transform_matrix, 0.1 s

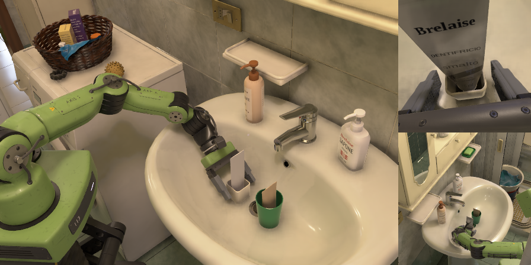R 488 220 718, 54 -54 -64, -71 -71 0, 81. Camera 545 -532 1561, -15 75 -64, 99 11 -10
matrix: 0.457 -0.706 0.541 0.488 -0.451 -0.708 -0.543 0.220 0.766 0.004 -0.642 0.718; gripper: 0.081

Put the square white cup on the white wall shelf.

matrix: 0.457 -0.705 0.542 0.490 -0.451 -0.709 -0.542 0.218 0.766 0.003 -0.642 0.716
